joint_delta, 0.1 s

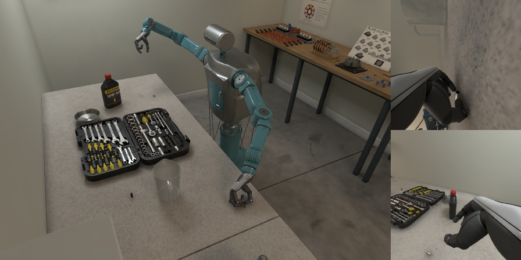R joints 143 76 -100 81 125 -77 18, 520 -393 1141, -5 62 -78, 100 8 0, 21, tips 15 22 124, 15 72 125, 6 44 74. L joints 54 75 -39 39 83 -24 -58, 491 855 853, 7 71 -70, -100 2 -8, 12, tips 18 -28 106, 17 -66 108, 6 -44 74. Torso joints 191. Base. Camera 1024 1474 1807, -36 -74 -57, -90 43 1

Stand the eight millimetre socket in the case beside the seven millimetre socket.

R500499500500500501501499t500500500i500499500m500500500 L502494503490505501488499t500499500i500500500m500500500 B500500500
